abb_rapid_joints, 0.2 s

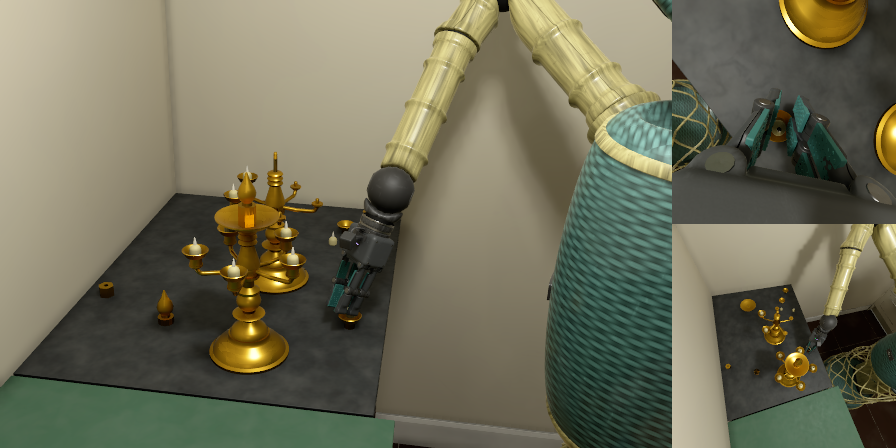R joints 130 31 32 133 72 23 44, 576 -70 60, 21 34 -92, 84 -54 -1, 19. Torso joints 583. Camera 98 1031 772, 38 -83 -42, -90 -43 3
MoveAbsJ [129.7,30.9,31.6,132.8,72.4,23.1,44.2], vmax, fine, tool0;
g_MoveTo 18.7;
Set_torso [583.3];

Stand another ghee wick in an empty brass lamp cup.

MoveAbsJ [129.0,31.1,31.8,132.7,71.4,23.4,44.9], vmax, fine, tool0;
g_MoveTo 15.9;
